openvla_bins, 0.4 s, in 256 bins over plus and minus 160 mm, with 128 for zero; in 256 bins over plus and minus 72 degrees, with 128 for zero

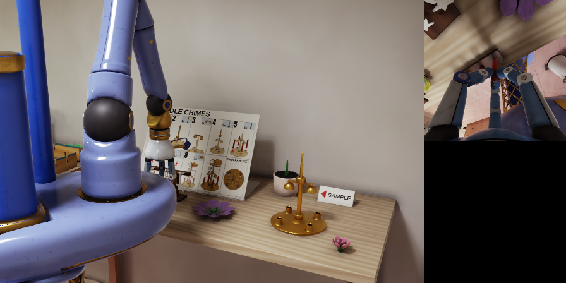R -154 134 1369, -1 96 26, 2 26 -96, 7, tips 0 -13 146, 9 5 146, -11 6 146. Base. Camera 598, 1 -96 -27

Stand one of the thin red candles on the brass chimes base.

168 76 126 128 138 130 0 128 128 128 128 128 128 128 128 128 128 128 128
